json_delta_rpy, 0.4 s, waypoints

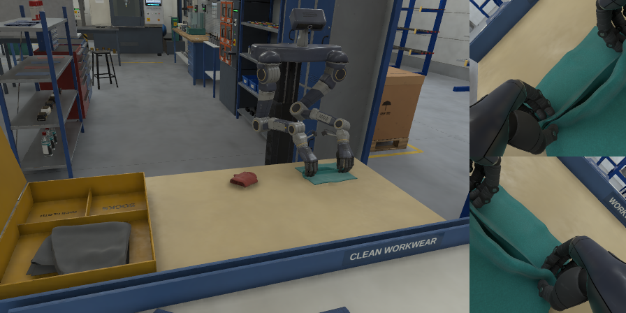R 450 -92 15, 1 4 -100, 98 21 1, 14, tips 16 37 121, 21 64 124, 4 69 124, -12 65 122, -28 68 109. L 451 85 16, 1 -4 -100, -98 20 -1, 15, tips 16 -36 122, 21 -64 125, 4 -67 124, -13 -65 122, -28 -66 110. Base. Camera 1850 -949 809, -87 28 -41, 29 96 4

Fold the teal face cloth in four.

{"right": {"position": {"x": 0.0, "y": -0.9, "z": -2.5}, "rotation": {"roll": -0.1, "pitch": 0.3, "yaw": 0.0}, "grip": 0.23, "thumb": {"thumb_x": -0.6, "thumb_y": -7.4, "thumb_z": 2.4}, "index": {"index_x": 0.0, "index_y": 1.1, "index_z": 1.2}, "middle": {"middle_x": 0.0, "middle_y": -0.6, "middle_z": 0.9}, "ring": {"ring_x": 0.0, "ring_y": -3.0, "ring_z": 0.0}, "little": {"little_x": 0.0, "little_y": -3.3, "little_z": 0.0}}, "left": {"position": {"x": -0.9, "y": 1.0, "z": -2.6}, "rotation": {"roll": 0.1, "pitch": 0.3, "yaw": 0.0}, "grip": 0.22, "thumb": {"thumb_x": -1.3, "thumb_y": 5.8, "thumb_z": 1.6}, "index": {"index_x": 0.0, "index_y": -0.9, "index_z": 1.0}, "middle": {"middle_x": 0.0, "middle_y": 0.7, "middle_z": 0.8}, "ring": {"ring_x": 0.0, "ring_y": 1.8, "ring_z": 0.0}, "little": {"little_x": -0.1, "little_y": 2.3, "little_z": -1.0}}, "base": {"forward": -0.1, "left": 0.0, "turn_left": 0.0}}
